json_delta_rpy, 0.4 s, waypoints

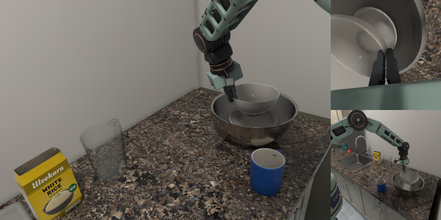R 713 102 143, 5 -30 -95, -16 94 -30, 3. Camera 32 294 520, 88 3 -48, -3 -99 -12

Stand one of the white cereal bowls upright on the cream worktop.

{"arm": {"position": {"x": -5.1, "y": 62.4, "z": 53.4}, "rotation": {"roll": -0.7, "pitch": -0.7, "yaw": 8.3}, "grip": 0.00}}
